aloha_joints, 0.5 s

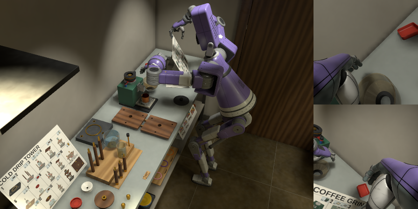R joints 150 73 -77 124 95 -92 44, 422 -250 383, 0 0 -100, 99 15 0, 61, tips 15 9 125, 24 84 125, 7 85 126, -10 41 66. L joints 123 25 -99 106 53 -70 75, 540 -23 137, 0 0 -100, -96 26 0, 96, tips 15 26 115, 21 -120 114, 4 -121 116, -12 -122 112. Torso joints 365. Base. Camera -195 1593 1313, 30 -71 -64, -92 -39 1
[2.144, 0.430, -1.722, 1.858, 0.932, -1.216, 1.317, 1.00, 0.015, 0.026, 0.115, 0.021, -0.120, 0.114, 0.004, -0.121, 0.116, -0.012, -0.122, 0.112, 2.624, 1.277, -1.343, 2.163, 1.656, -1.609, 0.762, 0.63, 0.015, 0.009, 0.125, 0.024, 0.084, 0.125, 0.007, 0.085, 0.126, -0.010, 0.041, 0.066, 0.365, 0.000, 0.000, 0.000]

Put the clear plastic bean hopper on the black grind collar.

[2.112, 0.431, -1.728, 1.853, 0.898, -1.206, 1.324, 1.00, 0.015, 0.028, 0.113, 0.021, -0.121, 0.114, 0.004, -0.122, 0.115, -0.012, -0.122, 0.112, 2.617, 1.281, -1.347, 2.168, 1.651, -1.602, 0.763, 0.63, 0.015, 0.008, 0.125, 0.024, 0.085, 0.125, 0.007, 0.085, 0.126, -0.010, 0.041, 0.066, 0.368, 0.000, 0.000, 0.000]
